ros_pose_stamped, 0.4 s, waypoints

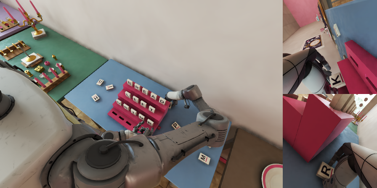R 618 -196 17, 0 2 -100, -20 98 2, 21, tips 14 23 134, 17 74 135, 7 47 76, -11 43 68. L 359 -176 99, 97 -4 -24, 2 100 -9, 35, tips 13 -14 134, 16 -85 135, 7 -47 75, -11 -45 65. Base. Camera 133 -308 852, 44 33 -83, 58 -81 -2
right_pose: {position: {x: 0.6181, y: -0.1963, z: 0.0172}, orientation: {x: -0.099, y: 0.995, z: 0.008, w: 0.001}}
right_gripper: {position: 0.0213}
right_thumb: {thumb_x: 0.0141, thumb_y: 0.0229, thumb_z: 0.1337}
right_index: {index_x: 0.0169, index_y: 0.0737, index_z: 0.1349}
right_middle: {middle_x: 0.0072, middle_y: 0.0471, middle_z: 0.0760}
right_ring: {ring_x: -0.0112, ring_y: 0.0432, ring_z: 0.0682}
left_pose: {position: {x: 0.3589, y: -0.1764, z: 0.0990}, orientation: {x: -0.020, y: 0.787, z: -0.042, w: 0.615}}
left_gripper: {position: 0.0350}
left_thumb: {thumb_x: 0.0127, thumb_y: -0.0145, thumb_z: 0.1340}
left_index: {index_x: 0.0164, index_y: -0.0848, index_z: 0.1352}
left_middle: {middle_x: 0.0071, middle_y: -0.0466, middle_z: 0.0748}
left_ring: {ring_x: -0.0109, ring_y: -0.0451, ring_z: 0.0652}
base: {forward: 0.0000, left: 0.0000, turn_left: 0.000}

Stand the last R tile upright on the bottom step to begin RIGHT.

right_pose: {position: {x: 0.6199, y: -0.2074, z: 0.0322}, orientation: {x: -0.094, y: 0.996, z: 0.011, w: 0.000}}
right_gripper: {position: 0.0065}
right_thumb: {thumb_x: 0.0151, thumb_y: 0.0400, thumb_z: 0.1307}
right_index: {index_x: 0.0180, index_y: 0.0578, index_z: 0.1309}
right_middle: {middle_x: 0.0073, middle_y: 0.0472, middle_z: 0.0709}
right_ring: {ring_x: -0.0112, ring_y: 0.0442, ring_z: 0.0631}
left_pose: {position: {x: 0.3321, y: -0.1219, z: 0.1590}, orientation: {x: 0.003, y: 0.821, z: -0.198, w: 0.535}}
left_gripper: {position: 0.0360}
left_thumb: {thumb_x: 0.0122, thumb_y: -0.0148, thumb_z: 0.1340}
left_index: {index_x: 0.0161, index_y: -0.0858, index_z: 0.1352}
left_middle: {middle_x: 0.0071, middle_y: -0.0473, middle_z: 0.0800}
left_ring: {ring_x: -0.0109, ring_y: -0.0441, ring_z: 0.0702}
base: {forward: 0.0000, left: -0.0004, turn_left: 0.000}
